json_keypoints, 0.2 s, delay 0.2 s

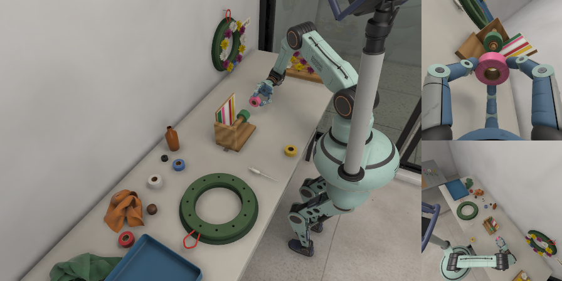R 424 -71 946, 4 100 -8, 91 0 42, 49, tips 0 -32 146, 29 17 146, -28 16 146. Base. Camera -64 995 1805, 44 -57 -69, -84 -53 -9
{"arm": {"points": [419.0, -190.5, 955.3, 392.3, -70.9, 931.3, 455.3, -71.1, 960.3], "thumb": [0.0, -32.0, 146.2], "index": [29.0, 16.8, 146.1], "middle": [-28.3, 16.0, 146.1]}, "base": [0.0, 0.0, 0.000]}

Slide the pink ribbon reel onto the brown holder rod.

{"arm": {"points": [420.9, -137.8, 953.2, 398.7, -18.4, 933.6, 448.6, -17.9, 956.2], "thumb": [0.0, -16.3, 140.8], "index": [9.0, 4.8, 138.1], "middle": [-8.9, 3.5, 138.1]}, "base": [0.1, -0.1, 0.001]}
